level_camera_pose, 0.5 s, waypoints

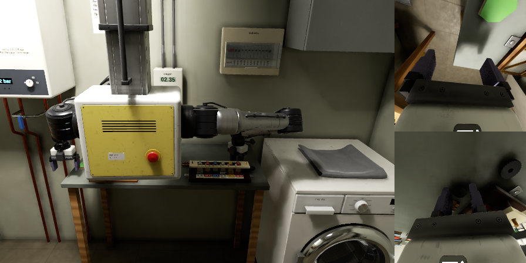R 225 671 1263, 0 100 0, 68 0 -74, 37. L -612 643 1120, 0 100 0, 100 0 6, 94. Base. Camera 698, 1 37 93, 100 -2 0
R556668566500600500568500426037 L347661530500600500600500506094 B500500500

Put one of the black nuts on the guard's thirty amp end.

R556669566500600500568500426017
